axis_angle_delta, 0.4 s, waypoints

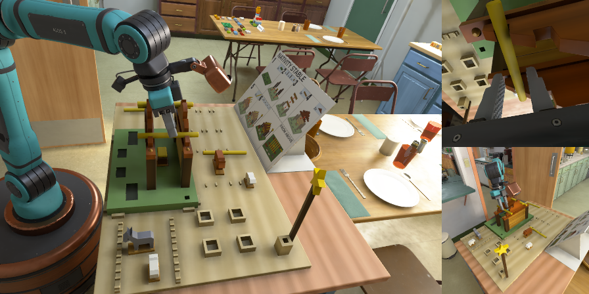R 645 -219 1128, 27 8 -96, -27 96 0, 30. Base. Camera 735 -804 1530, 5 80 -60, 99 4 14

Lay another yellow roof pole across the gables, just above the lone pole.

position: -3.1 6.2 4.7; rotation: -0.30 0.94 0.14 3.4
base: 0.0 0.0 0.0
